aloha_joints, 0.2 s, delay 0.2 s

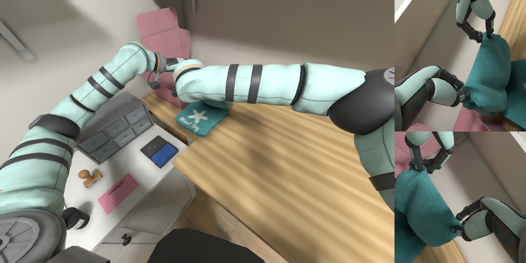R joints 114 17 -81 80 78 -118 130, 601 82 181, 44 -21 -87, 88 -8 47, 1, tips 11 35 103, 19 49 106, 0 48 106. L joints 66 63 -31 92 98 -55 -5, 655 211 181, 47 -16 -87, -53 74 -42, 0, tips 19 -39 102, 18 -51 106, 4 -36 100. Torso joints 188. Base. Camera 179 25 442, 62 21 -76, 26 -96 -5
[1.152, 1.108, -0.539, 1.614, 1.703, -0.967, -0.096, 0.00, 0.019, -0.039, 0.102, 0.018, -0.051, 0.106, 0.004, -0.036, 0.100, 1.989, 0.305, -1.413, 1.401, 1.367, -2.065, 2.262, 0.01, 0.011, 0.035, 0.103, 0.019, 0.049, 0.106, 0.000, 0.048, 0.106, 0.188, 0.000, 0.000, 0.000]

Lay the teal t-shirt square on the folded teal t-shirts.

[1.086, 1.148, -0.521, 1.685, 1.692, -0.934, -0.086, 0.00, 0.018, -0.065, 0.086, 0.016, -0.025, 0.093, 0.004, -0.034, 0.099, 1.981, 0.284, -1.426, 1.436, 1.397, -2.120, 2.340, 0.00, 0.017, 0.065, 0.085, 0.016, 0.024, 0.093, 0.004, 0.034, 0.099, 0.188, 0.000, 0.000, 0.000]
